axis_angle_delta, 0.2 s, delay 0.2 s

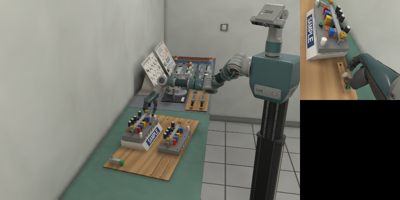R 127 -739 74, -1 1 -100, 92 -39 -1, 27, tips 15 26 124, 23 68 125, 6 68 125, -10 40 66, -22 40 59. Base. Camera 1581 572 959, -69 -62 -38, -67 74 -1

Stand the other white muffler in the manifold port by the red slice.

position: -0.1 -0.2 -0.8; rotation: -0.54 -0.17 -0.83 1.1; gripper: 2.7; thumb: 0.0 0.0 0.0; index: 0.0 0.0 0.0; middle: 0.0 0.0 0.0; ring: 0.0 0.0 0.0; little: 0.1 0.0 -0.1
base: 0.0 0.0 0.0
